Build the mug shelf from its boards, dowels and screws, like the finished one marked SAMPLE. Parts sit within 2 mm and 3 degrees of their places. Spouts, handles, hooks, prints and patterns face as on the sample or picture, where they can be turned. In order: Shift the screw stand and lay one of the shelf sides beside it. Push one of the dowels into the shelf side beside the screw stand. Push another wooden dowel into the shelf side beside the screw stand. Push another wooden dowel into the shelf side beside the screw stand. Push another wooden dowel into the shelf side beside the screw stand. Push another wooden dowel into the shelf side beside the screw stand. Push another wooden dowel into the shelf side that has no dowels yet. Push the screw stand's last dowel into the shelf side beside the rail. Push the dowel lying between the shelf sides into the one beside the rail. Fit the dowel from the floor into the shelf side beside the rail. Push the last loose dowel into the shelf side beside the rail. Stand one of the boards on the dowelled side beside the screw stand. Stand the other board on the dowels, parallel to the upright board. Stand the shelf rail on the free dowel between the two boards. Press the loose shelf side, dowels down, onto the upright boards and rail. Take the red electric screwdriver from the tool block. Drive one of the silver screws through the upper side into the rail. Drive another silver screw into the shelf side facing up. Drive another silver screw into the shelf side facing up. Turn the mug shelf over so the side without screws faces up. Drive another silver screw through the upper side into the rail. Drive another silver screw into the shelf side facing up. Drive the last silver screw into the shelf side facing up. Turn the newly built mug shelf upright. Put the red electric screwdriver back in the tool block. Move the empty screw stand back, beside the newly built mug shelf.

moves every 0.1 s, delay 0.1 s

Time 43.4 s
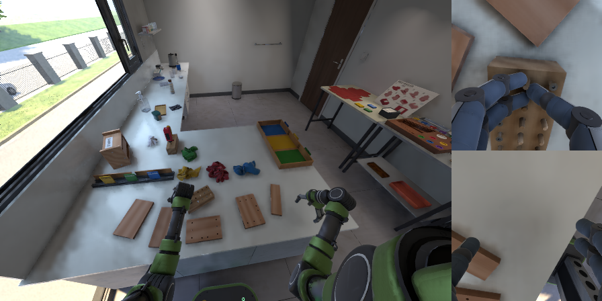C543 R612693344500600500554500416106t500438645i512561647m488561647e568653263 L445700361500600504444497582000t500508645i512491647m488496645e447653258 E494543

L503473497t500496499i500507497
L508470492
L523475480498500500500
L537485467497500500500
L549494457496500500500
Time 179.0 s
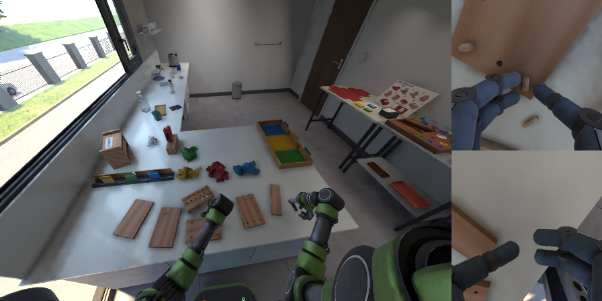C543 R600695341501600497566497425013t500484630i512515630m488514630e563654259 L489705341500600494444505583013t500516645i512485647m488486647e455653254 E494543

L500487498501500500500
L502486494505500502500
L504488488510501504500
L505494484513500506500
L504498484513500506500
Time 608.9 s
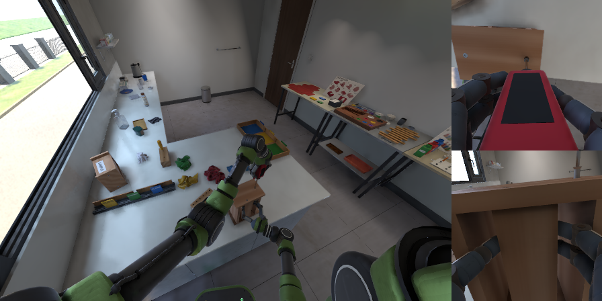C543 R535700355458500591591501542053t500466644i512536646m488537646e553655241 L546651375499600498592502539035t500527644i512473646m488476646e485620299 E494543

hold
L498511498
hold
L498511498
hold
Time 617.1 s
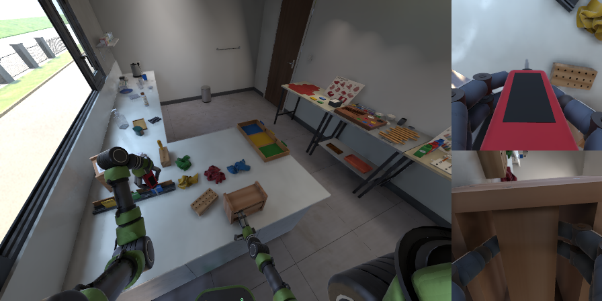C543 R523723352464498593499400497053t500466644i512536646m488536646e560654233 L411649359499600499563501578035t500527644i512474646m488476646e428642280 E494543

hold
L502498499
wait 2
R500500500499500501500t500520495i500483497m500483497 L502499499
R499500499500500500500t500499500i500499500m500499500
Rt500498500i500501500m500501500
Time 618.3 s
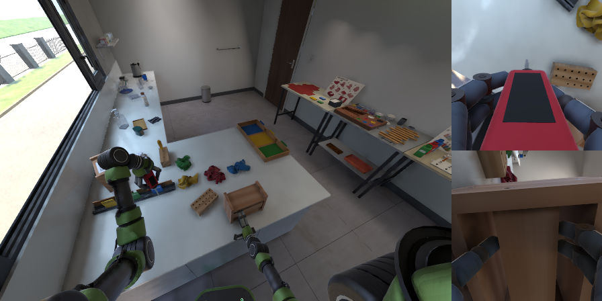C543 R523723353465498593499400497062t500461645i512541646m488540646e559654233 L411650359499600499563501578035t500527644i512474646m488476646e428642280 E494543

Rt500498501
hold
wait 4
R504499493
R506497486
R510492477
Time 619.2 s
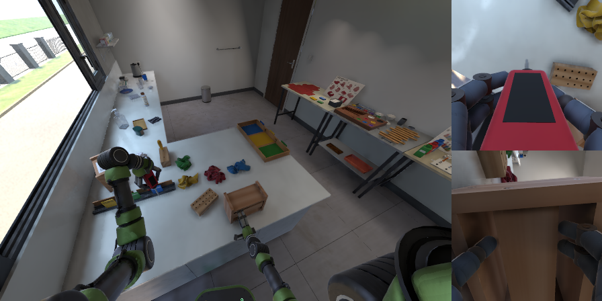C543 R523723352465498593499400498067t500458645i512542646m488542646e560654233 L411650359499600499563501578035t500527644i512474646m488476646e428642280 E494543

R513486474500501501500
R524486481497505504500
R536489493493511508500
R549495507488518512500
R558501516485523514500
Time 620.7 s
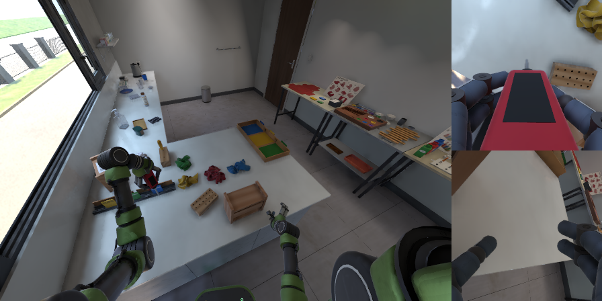C543 R587722359536545581559421518067t500458645i512542646m488542646e553654237 L411650359499600499563501578035t500527644i512474646m488476646e428642280 E494543

R543477543490532512500
R528471551492530511500
R509466556494526509500
R492464557497521508500
R478464555499517507500
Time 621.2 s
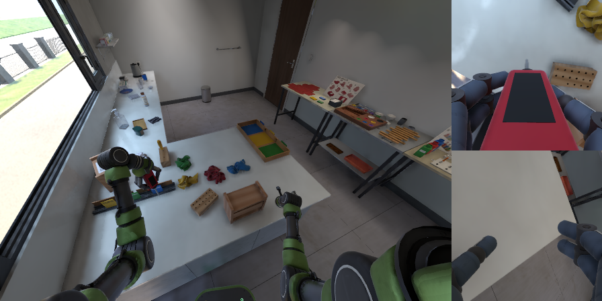C543 R602712378557562554575434498067t500458645i512542646m488542646e560654261 L411649359499600499563501578035t500527644i512474646m488476646e428642280 E494543

R468466552501513507500
R460468548502511507500
R454469544503509506500
R449471540503507506500
R445473536503506506500
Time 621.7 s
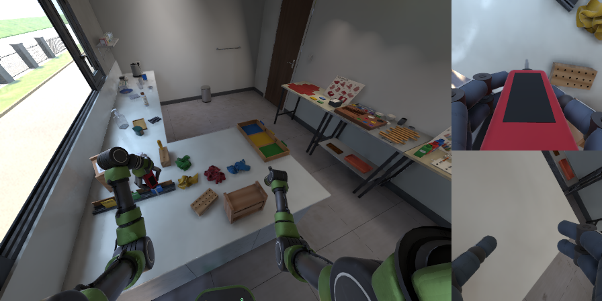C543 R587699399560567545579441483067t500458645i512542646m488542646e560648283 L411649359499600499563501578035t500527644i512474646m488476646e428642280 E494543

R442475531503505507500
R440476528503505508500
R438477524503504508500
R436479520503504508500
R435481516503504509500
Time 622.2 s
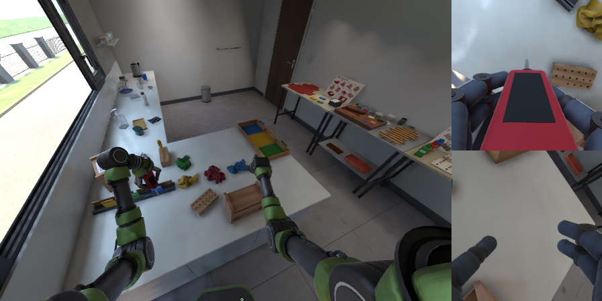C543 R563689411556571543583450475067t500458645i512542646m488542646e553642295 L411649359499600499563501578035t500527644i512474646m488476646e428643280 E494543

R434483512503504509500
R433485508502504510500
R432486504501504510500
R431488500501504511500
R431490496500504511500
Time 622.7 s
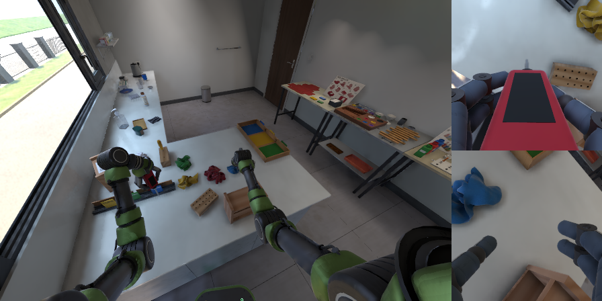C543 R534683416549576542587462468067t500458645i512542646m488542646e544636302 L411649359499600499563501578035t500527644i512474646m488476646e428643280 E494543

R432493492500504512500
R432496489499505513500
R433498485498505514500
R434501480496506514500
R437504476495507515500
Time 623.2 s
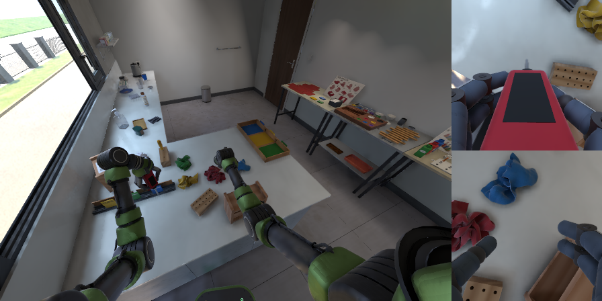C543 R505681413538585538590477462067t500458645i512542646m488542646e534632304 L411649359499600499563501578035t500527644i512474646m488476646e428643280 E494543

R439508471494508515500
R442512467493509516500
R446516462491511517500
R452521458489513518500
R459525455487514518500
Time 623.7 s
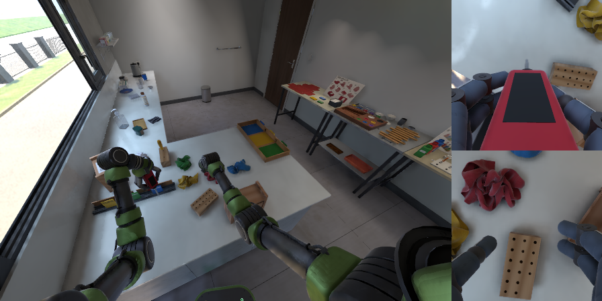C543 R480686400522594525587492452067t500458645i512542646m488542646e526631302 L411650359499600499563501578035t500527644i512474646m488476646e428643280 E494543

R467528456486515517500
R476527459486515516500
R486523467488513513500
R493517475491510509500
R497509486494505506500
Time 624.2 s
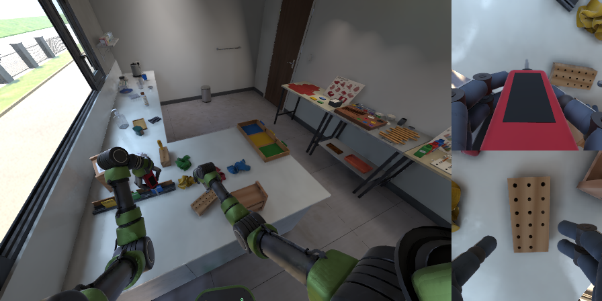C543 R467697384503600504576500436067t500458645i512542646m488542646e525635297 L411650359499600499563501578035t500527644i512474646m488476646e428643280 E494543

hold
R501500497
R501499499500500500500
hold
hold
hold
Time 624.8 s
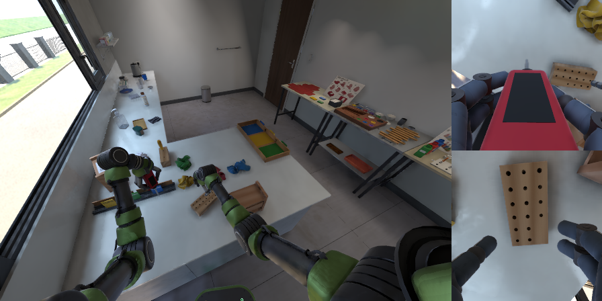C543 R466699381500600500574500433067t500458645i512542646m488542646e526636296 L411650359499600499563501578035t500527644i512474646m488476646e428642280 E494543

hold
hold
R502498498
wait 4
R502504499e499503502 L502503499e499504502
R502511499e499511502 L502511499e499512502
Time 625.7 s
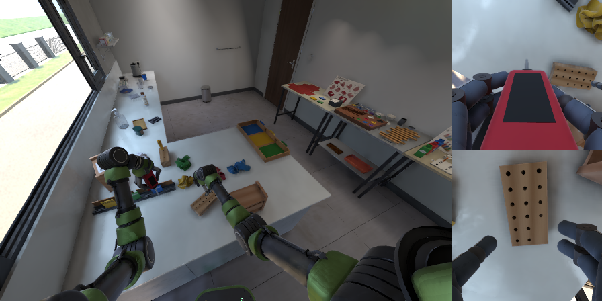C543 R467699381500600500574500433067t500458645i512542646m488542646e526636295 L411650359499600499563501578035t500527644i512474646m488476646e428643280 E494543

R501521499e499519502 L502521499e500520501
R501529499e499523503 L501528499e500526500
R501531499e499525503 L501530499e500527500
R501529499e499525502 L501528499e500527501
R501526499e499525502 L501526498e500526501
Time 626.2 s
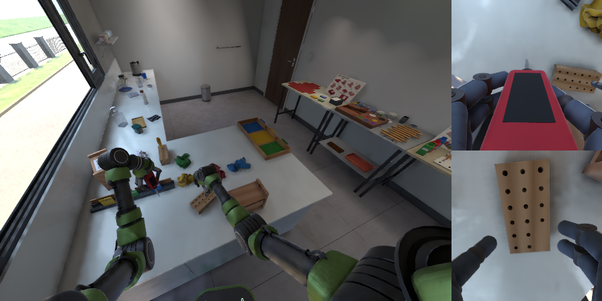C543 R467700381500600500574500433067t500458645i512542646m488542646e526636296 L411651359499600499563501578035t500527644i512474646m488476646e428643279 E494543

R501525499e499525502 L501524498e499525502
R501521499e499526502 L502520498e499524504
R501513499e500520501 L502512499e498518505
hold
L501499499
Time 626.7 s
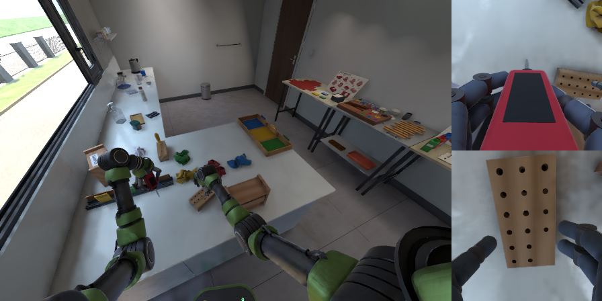C543 R467700381500600500574500433067t500458645i512542646m488542646e526636296 L411650359499600499563501578035t500527644i512474646m488476646e428643280 E494543

hold
R502500498
hold
hold
R501505499t500493500i500506500m500507500
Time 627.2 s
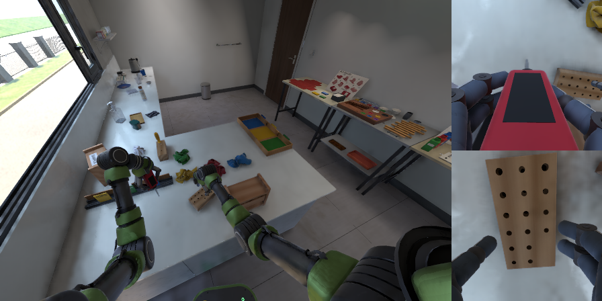C543 R467699381500600500574500433067t500458645i512542646m488542646e526636296 L411649359499600499563501578035t500527644i512474646m488476646e428642280 E494543

R501511499t500485500i500515500m500515500
R500519498500501500500t500481500i500519500m500518500
R500525498i500514500
R501525498
R501521498
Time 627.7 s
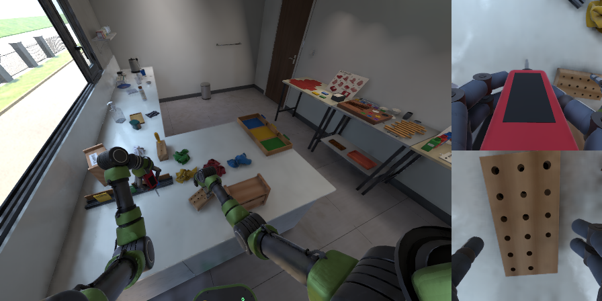C543 R466704381500600500574500433101t500440646i512559647m488558647e525635296 L411649359499600499563501578035t500527644i512474646m488476646e428642280 E494543

R501512499
R501505499
hold
hold
R502504499
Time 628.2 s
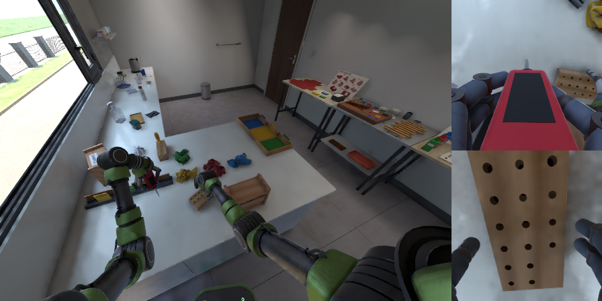C543 R466710381500600500574500433105t500438646i512560646m488560646e525634297 L411649359499600499563501578035t500527644i512474646m488476646e428642280 E494543

R501509499
R501514499
R501515500
R501515499
R502513499
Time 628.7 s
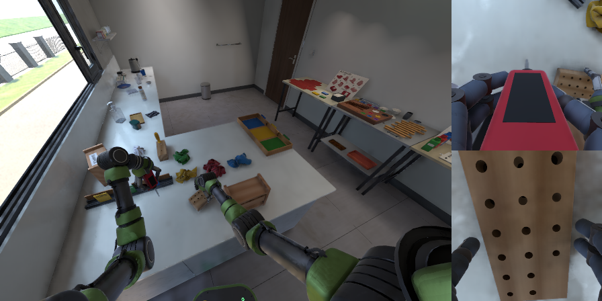C543 R466715381500600500574500433105t500438646i512560646m488560646e524633299 L411649359499600499563501578035t500527644i512474646m488476646e428642280 E494543

R502508498
hold
hold
R501499499
R501499499
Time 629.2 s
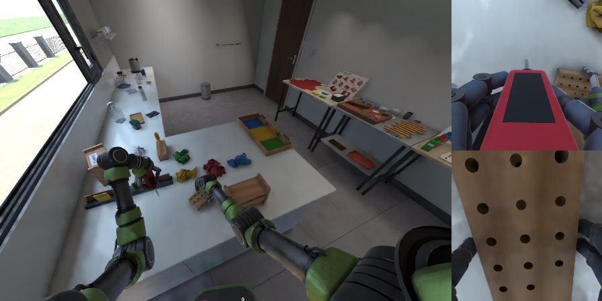C543 R467718381500600500574500433105t500438646i512560646m488560646e523631300 L411649359499600499563501578035t500527644i512474646m488476646e428642280 E494543

hold
hold
Rt500505500i500495500m500494500
hold
Ri500495500
Rt500505500i500494500m500494500
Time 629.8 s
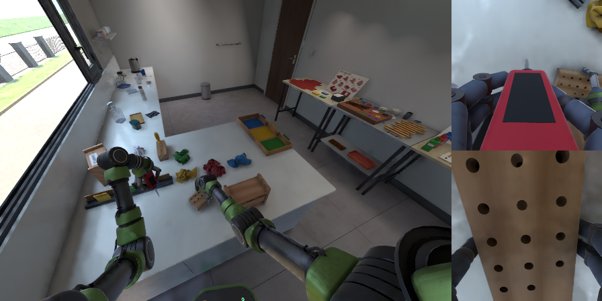C543 R466718381500600500574500433096t500442646i512556646m488555646e523631300 L411649359499600499563501578035t500527644i512474646m488476646e428642280 E494543

Rt500505500i500494500m500494500
Rt500505500i500494500m500494500
Rt500505500i500494500m500499500
Rt500501500i500499500m500499500
Rt500516500i500488500m500487500
Rt500532497i500476499m500474499
Rt500544491i500466496m500465496
Ri500466496
Rt500544490i500465495m500464495
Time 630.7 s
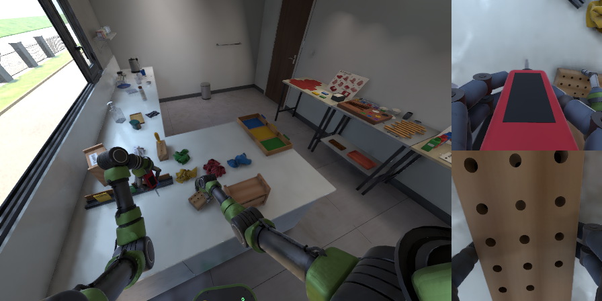C543 R466718381500600500574500433083t500449645i512550646m488550646e523631300 L411649359499600499563501578035t500527644i512474646m488476646e428642280 E494543

hold
hold
R501489498
R501480498
R502468494501495501500
R505462488501489501500
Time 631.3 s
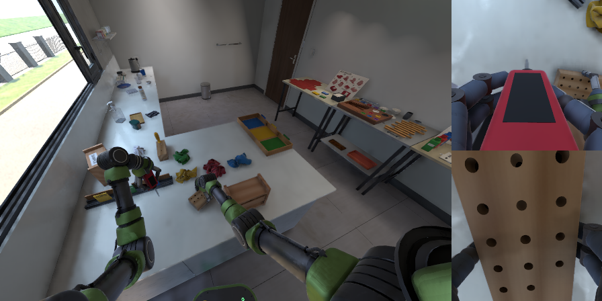C543 R467715381500600500574500433083t500450645i512550646m488550646e524632299 L411649359499600499563501578035t500527644i512474646m488476646e428642279 E494543

R509469476500479500500
R512480466500470500500
R514491459500464500500
R515496457500462500500
R515498457500461500500
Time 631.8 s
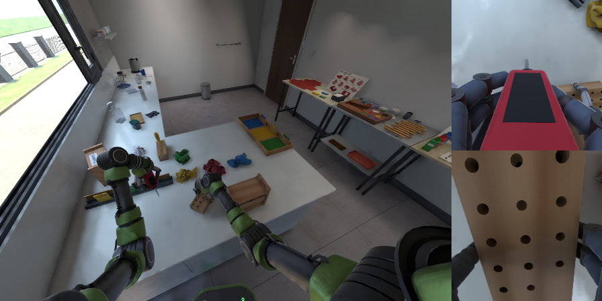C543 R470706369500600501593500463083t500450645i512550646m488550646e530641289 L411649359499600499563501578035t500527644i512474646m488476646e428642280 E494543

R515498457499461500500
R515498457499461500500
R515498457499461500500
R515499457499461500500
R514501459499463500500
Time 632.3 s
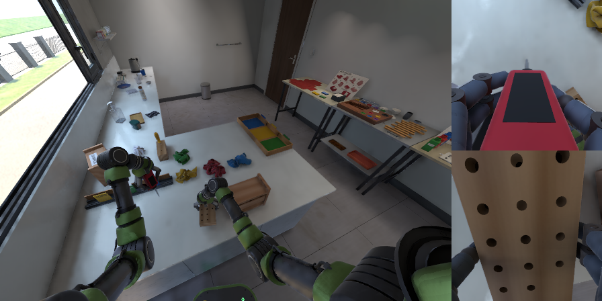C543 R476707352500600501598500518083t500450645i512550646m488550646e537647280 L411649359499600499563501578035t500527644i512474646m488476646e428642280 E494543

R512509465499469500500
R508518474499477500500
R505524485500487500500
R502525493
R501520497
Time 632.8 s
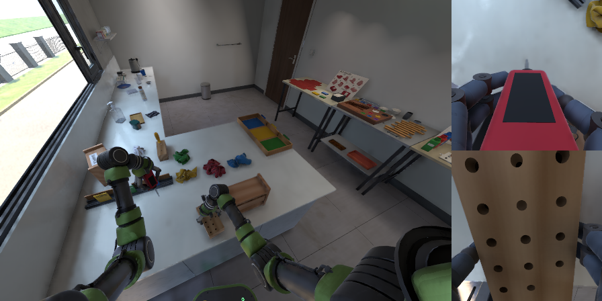C543 R479713341500600500585500552083t500450645i512550646m488550646e539649276 L411649359499600499563501578035t500527644i512474646m488476646e428642280 E494543

R501514499
R501506499
hold
hold
hold
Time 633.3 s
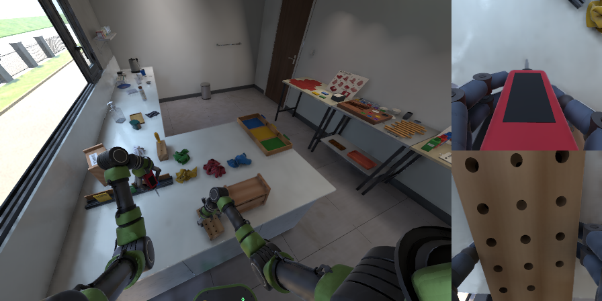C543 R479718341500600501585500552083t500450645i512550646m488550646e539649276 L411649359499600499563501578035t500527644i512474646m488476646e428642280 E494543

hold
R502500499t500523498i500481499m500481499
Rt500501500i500500501m500500501
Rt500499500i500502500m500502500
R501499499t500498500i500503500m500503500
Rt500497500i500503500m500504500
Rt500493500i500507500m500507500
Rt500489500i500508500m500508500
Rt500493501
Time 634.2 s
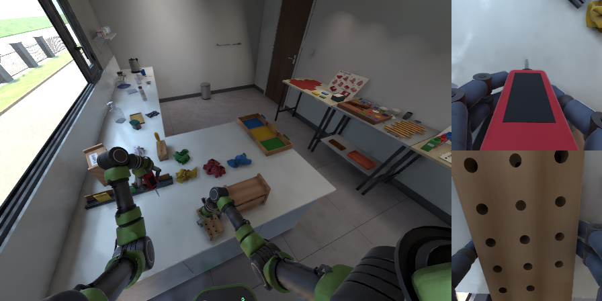C543 R479718341500600500585500552096t500443645i512556647m488556647e539649276 L411649359499600499563501578035t500527644i512474646m488476646e428642280 E494543

hold
hold
R501490499t500501500 L500497499501499499500
R501481499 L499495498
R501468499 L496493498503498498500
R502461499 L494490497504497497500
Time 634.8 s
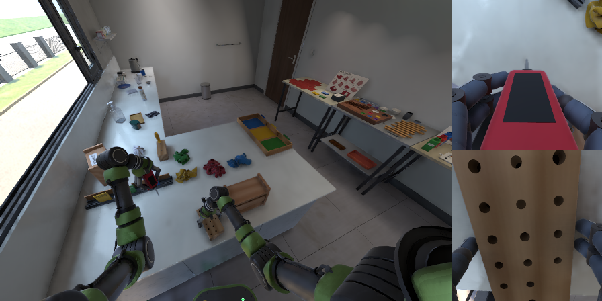C543 R479716341500600501585500552105t500438646i512560647m488561647e539649276 L411649359500600500562500578035t500527644i512474646m488476646e428642280 E494543

R502454500501500501500 L491488496506496496500
R504450501504500502500 L489486496507496495500
R507443503510501505500 L487483495509495494500
R511437506516503507500 L485481495510495493500
R514432508520504509500 L483478494511494493500
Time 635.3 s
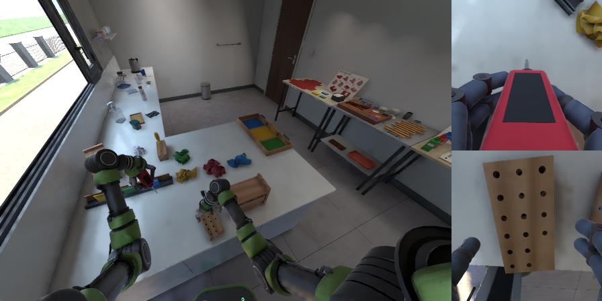C543 R480697341498600505585500552105t500438646i512560647m488561647e541650273 L407645358506600508558490581035t500527644i512474646m488476646e425643278 E494543

R515430509522504509500 L481477494512493492500
R517430511522504509500 L480476494512492492500
R517431513522504508500 L479476494513492491500
R519432515521505507500 L479476494513493491500
R520433516520506506500 L479476494513493491500
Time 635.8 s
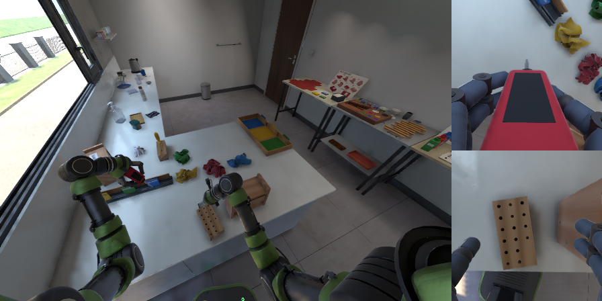C543 R486669347486593535588496546105t500438646i512560647m488561647e546653267 L399636357516595525547470583035t500527644i512474646m488476646e420643274 E494543

R522434518519507506500 L480476494513492491500
R525436521518508505500 L480476494513492491500
R530443527516510503500 L481478494512493492500
R535454533514513500500 L483479494511494492500
R539481539507514496500 L485482495510494493500
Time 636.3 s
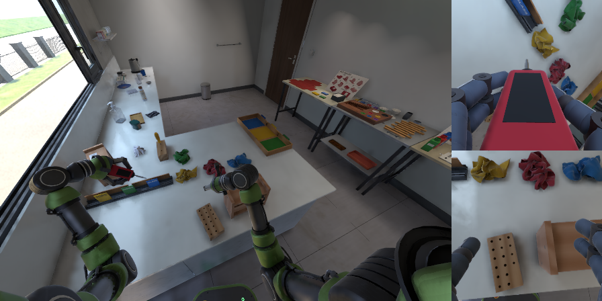C543 R495642356484579559593492536105t500438646i512560647m488561647e547652269 L390626356524586545533449580035t500527644i512474646m488476646e416644269 E494543

R539508540500514492500 L487484496509495494500
R535532536492512491500 L489486496507495496500
R528542529489510491500 L492488496506496496500
R520540520489507493500 L494490497504497497500
R514531513492504494500 L496493497503498498500
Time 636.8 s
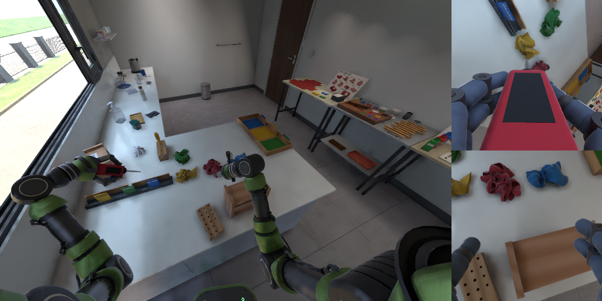C543 R509644371503580560597483518105t500438646i512560647m488561647e547650276 L384620355527578557523438575035t500527644i512474646m488476646e414644266 E494543

R508518506495502497500 L498495498502499499500
hold
hold
hold
hold
hold
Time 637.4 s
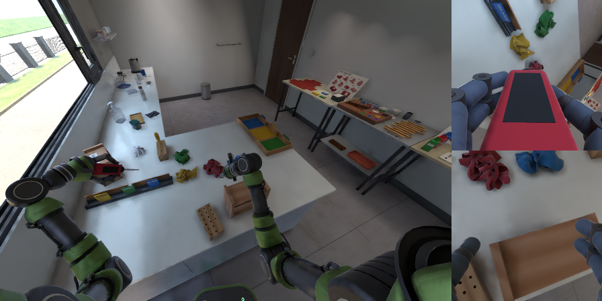C543 R513653375509584553597479516105t500438646i512560647m488561647e547649279 L383619354528575559520435573035t500527644i512474646m488476646e413644265 E494543

hold
L502498498
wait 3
L502498499
B500498501
B500494502
B500489503
B500484504
